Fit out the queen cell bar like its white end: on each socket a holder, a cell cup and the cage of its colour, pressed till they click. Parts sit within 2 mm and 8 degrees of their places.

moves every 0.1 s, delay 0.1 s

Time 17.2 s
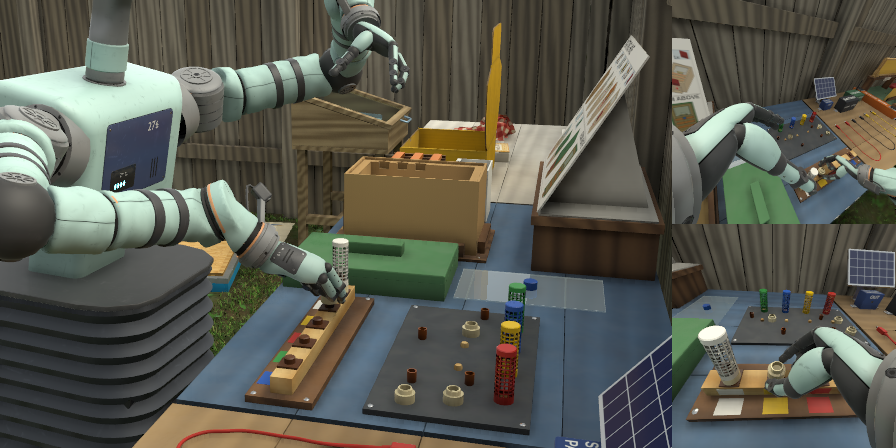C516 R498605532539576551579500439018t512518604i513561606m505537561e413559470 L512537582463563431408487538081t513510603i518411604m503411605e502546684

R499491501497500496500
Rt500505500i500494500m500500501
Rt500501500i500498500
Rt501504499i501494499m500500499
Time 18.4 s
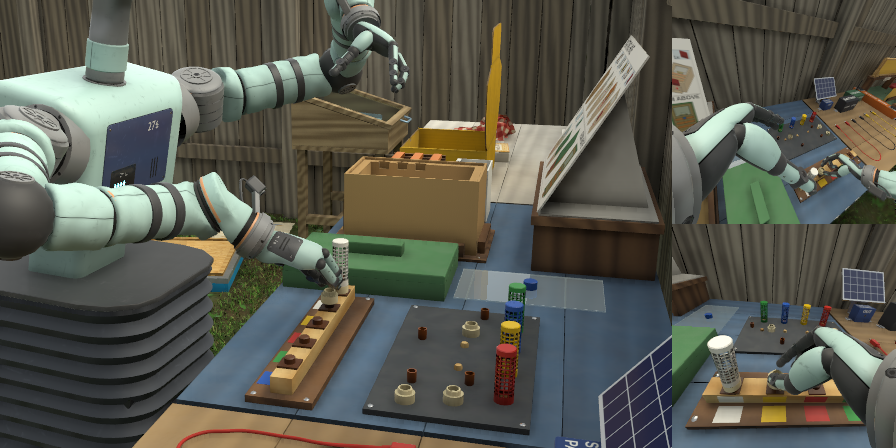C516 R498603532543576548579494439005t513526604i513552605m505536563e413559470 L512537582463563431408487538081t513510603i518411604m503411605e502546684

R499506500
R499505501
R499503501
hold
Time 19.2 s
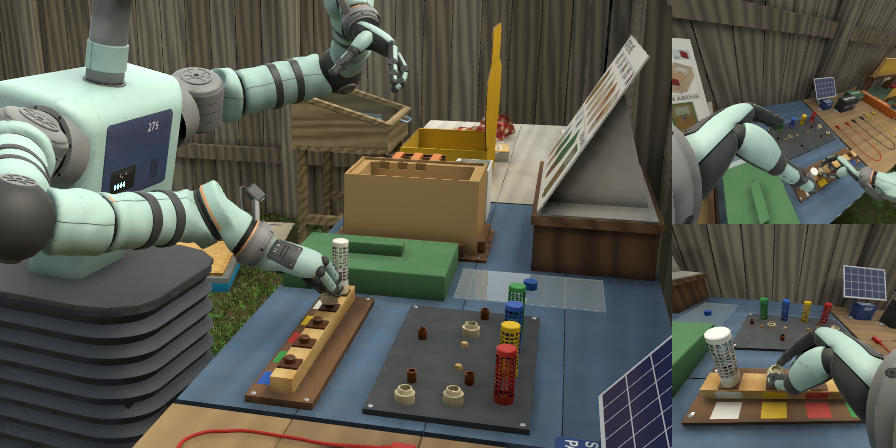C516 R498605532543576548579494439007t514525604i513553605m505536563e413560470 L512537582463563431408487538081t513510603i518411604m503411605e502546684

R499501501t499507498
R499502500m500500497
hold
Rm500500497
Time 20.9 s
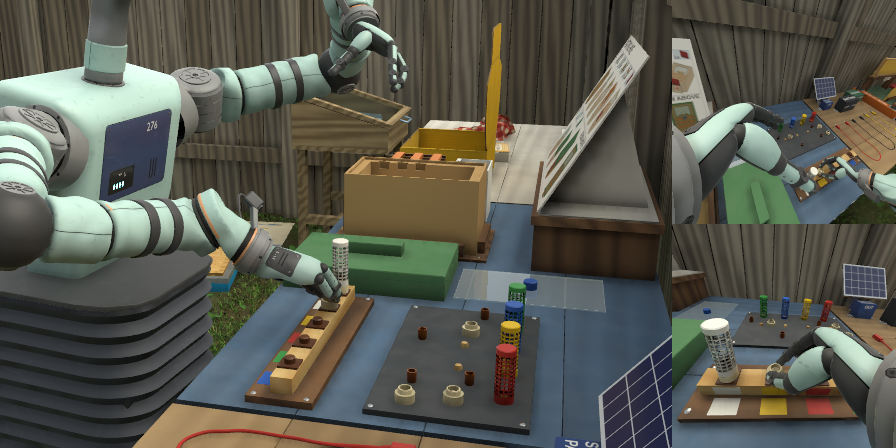C516 R498607532543576548579493439006t516526604i514552605m505537555e413562470 L512537582463563431408487538081t513510603i518411604m503411605e502546684

R507486502t500499500i500502500
R521489502501502500500
R537495502502504501500t499498500i500502500m500500502e530502512
R545500502502504501500t498498500i499503500m500500505e534505515
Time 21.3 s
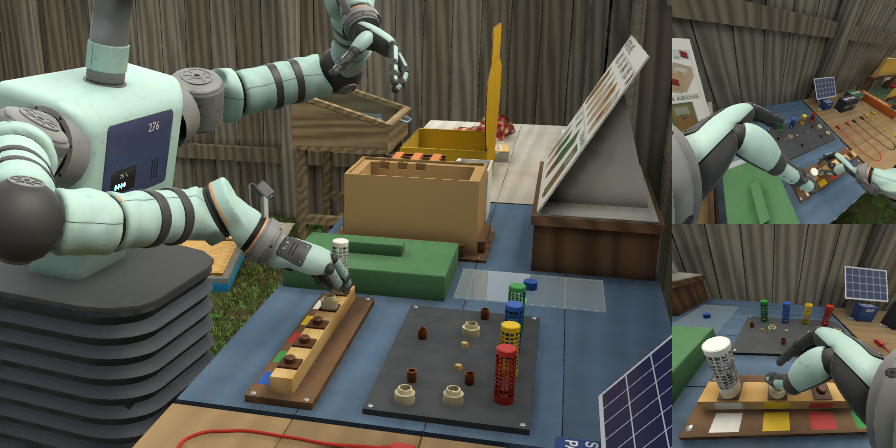C516 R505604533543576548578495438008t516525604i514554605m505537555e421561472 L512537582463563431408487538081t513510603i518411604m503411605e502546684

R546502502501504500500t497498500m500500505e534507517
R545504501501504500500t498498500m500500504e533508519
R545503502501504500500
R544503502501505500500m500500502
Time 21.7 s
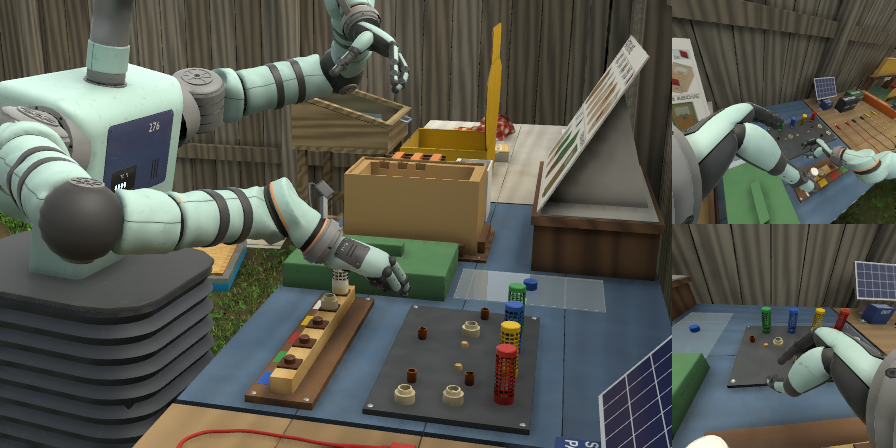C516 R526606533545576548575498433011t514522604i513557605m505536561e435564480 L512537582463563431408487538081t513510603i518411604m503411605e502546684

R543504501502505500500t499499500
R540504501502504500500
R534504501501503500500e524503524
R524502501
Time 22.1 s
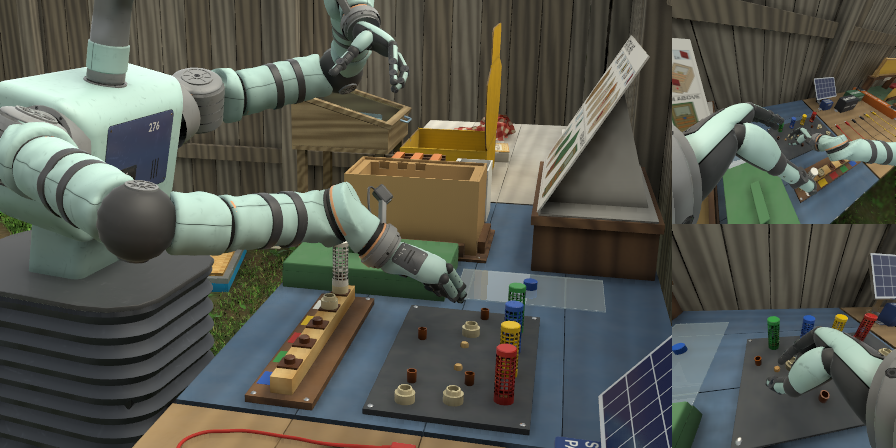C516 R545608534547575547570501429012t513522604i513557605m505536562e446566490 L512537582463563431408487538081t513510603i518411604m503411605e502546684

R514500501500501499500
R505499500
hold
hold
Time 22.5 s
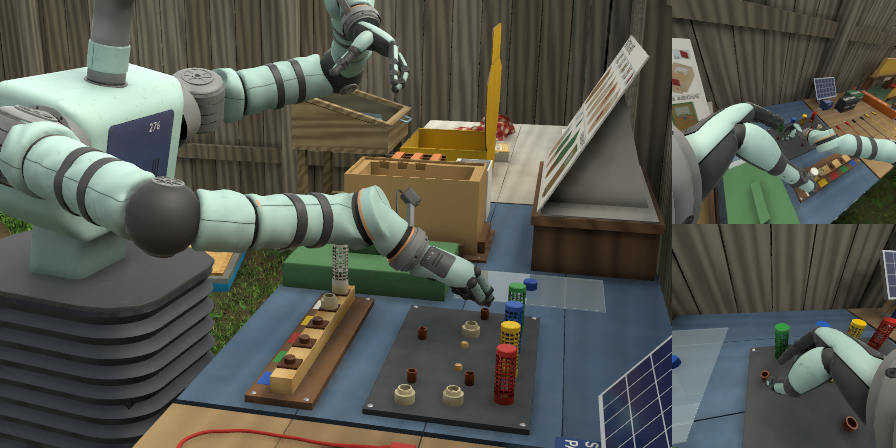C516 R550609534548575546570500428012t513521604i513557605m505536562e449567493 L512537582463563431408487538081t513510603i518411604m503411605e502546684

R499499500
R500500501
R504506504
R507513508
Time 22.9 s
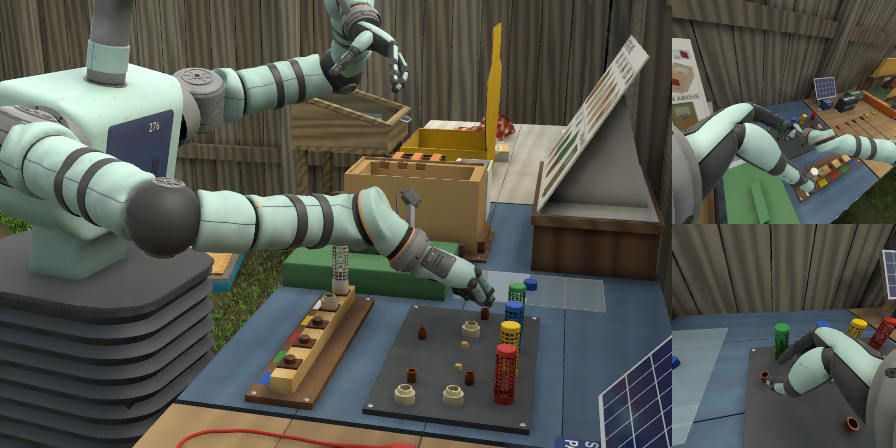C516 R551610535548575547570500428012t513521604i513557605m505536562e450568495 L512537582463563431408487538081t513510603i518411604m503411605e502546684

R507512507
R504508505
R501503503
hold
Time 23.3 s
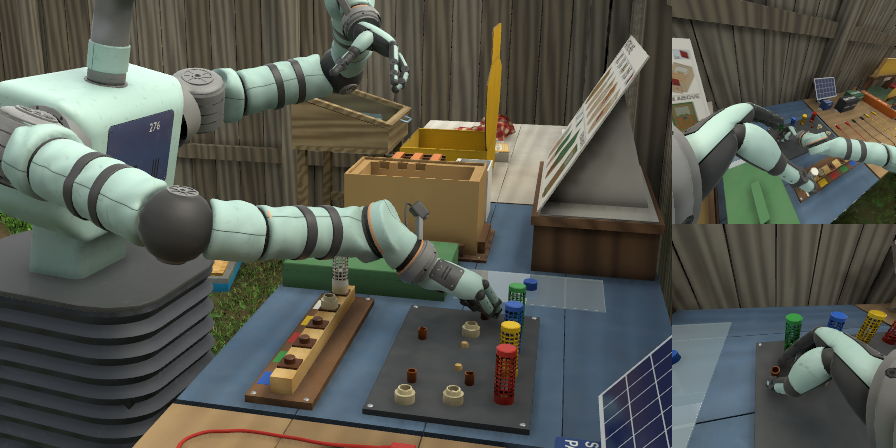C516 R554615537548575546570500428012t513521604i513557605m505536562e452571498 L512537582463563431408487538081t513510603i518411604m503411605e502546684

hold
Rt500501500i500499500
Rt500504500i500497500
hold
Ri500497500
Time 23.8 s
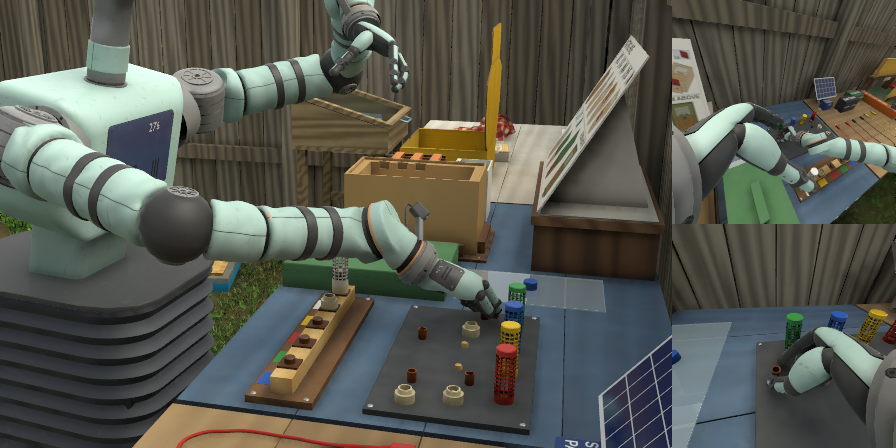C516 R554615537548575546570500428008t513524604i513555605m505536562e452571498 L512537582463563431408487538081t513510603i518411604m503411605e502546684

Rt500503500i500496500
hold
Rt500503500i500496500
Ri500496500
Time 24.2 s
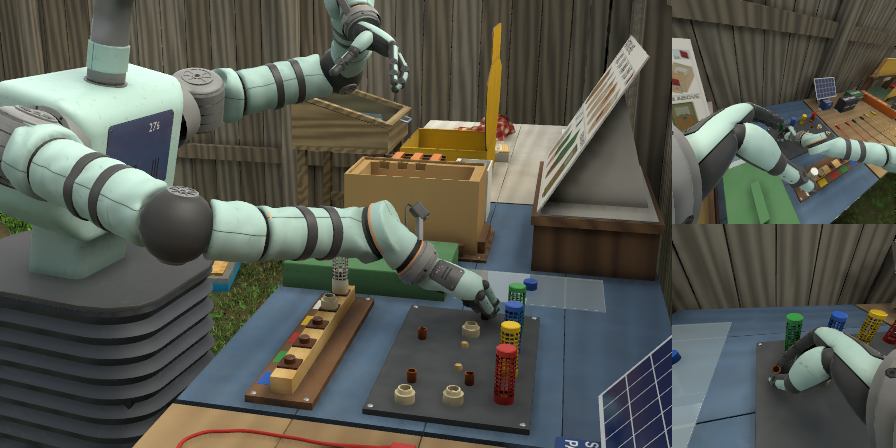C516 R554615537548575546570500428004t513527604i513551605m505536562e452571498 L512537582463563431408487538081t513510603i518411604m503411605e502546684

Rt499503500i500496500
Rt499500500i500499500
R498498500t500501499i500499499m500500499
R495493500t501503499i501497499m500500498
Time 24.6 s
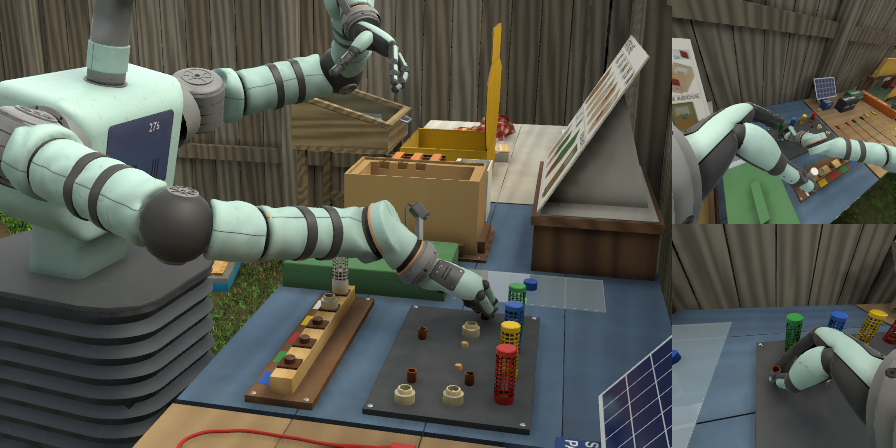C516 R554614537548575546570500428003t513527604i513549605m505536562e452571498 L512537582463563431408487538081t513510603i518411604m503411605e502546684

R489487499
R474484497500498500500m500500498e486490481
R458485496500496500500t500503500e476489471
R451487495500496500500e471491469
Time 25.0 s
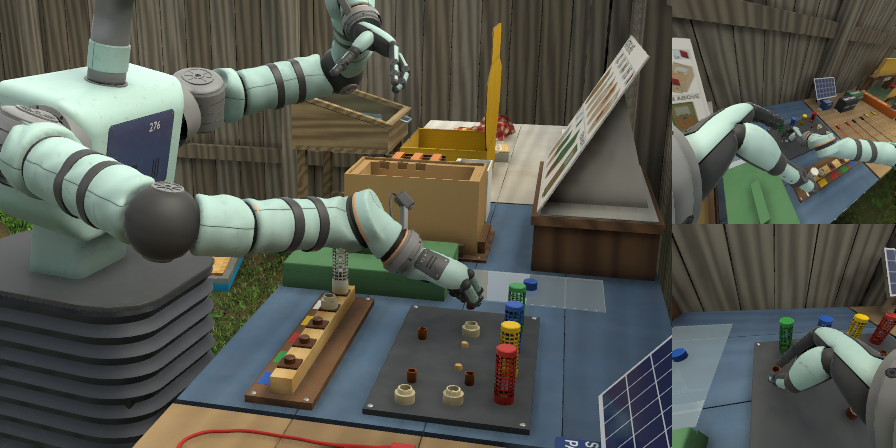C516 R543609536547574547571500430002t513528604i514549605m505537560e445567489 L512537582463562431408487538081t513510603i518411604m503411605e502546684

R450489495500496500500i500497499e469492471
R450490495500496501500
R450491496500495501500
R450492496500495501500
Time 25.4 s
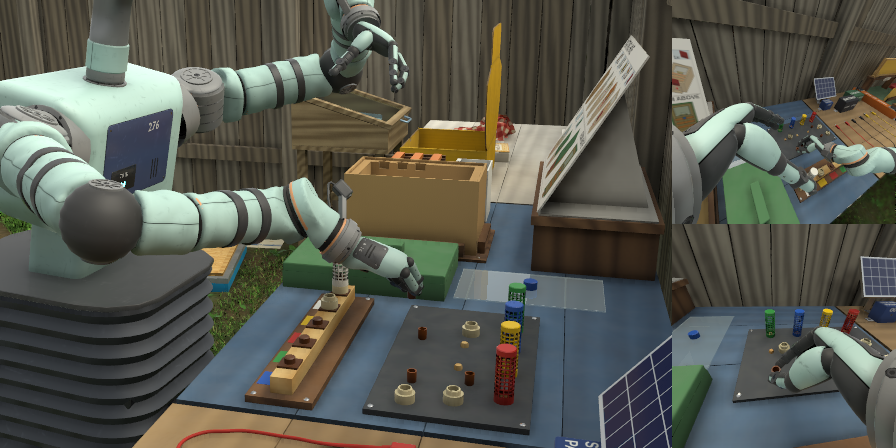C516 R522605534544574550575499434002t513528605i513549605m505537559e430563477 L512537582463563431408487538081t513510603i518411604m503411605e502546684

R450492496500496501500
R454493496501496501500e466489484
R461495497501497500500e471488488
R472498498500498500500
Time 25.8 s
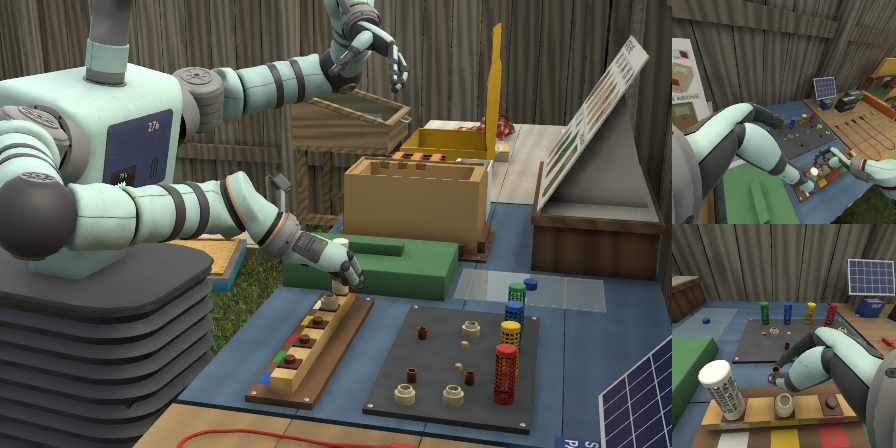C516 R502602532542574552578500438002t513528605i513549605m505537559e416559470 L512537582463563431408487538081t513510603i518411604m503411605e502546684

R483500499
R492500500500499501500
hold
hold
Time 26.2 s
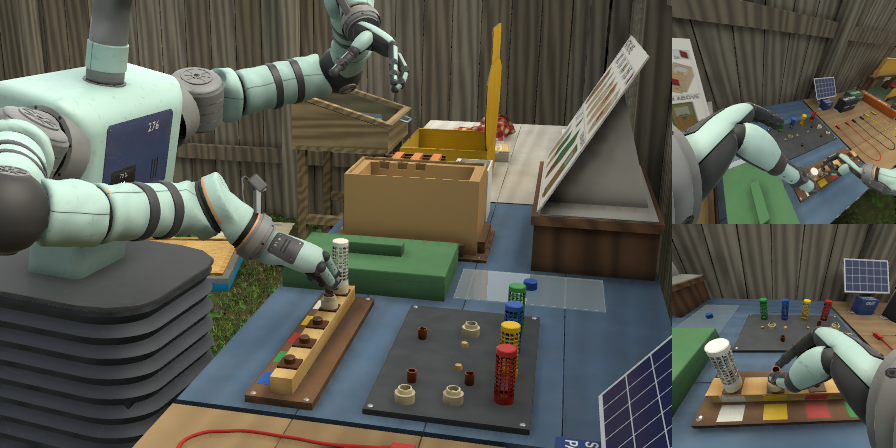C516 R498603532541575553579500439002t513528605i513549605m505537559e412558469 L512537582463563431408487538081t513510603i518411604m503411605e502546684

hold
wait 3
R500500501
R500501501
R499504500
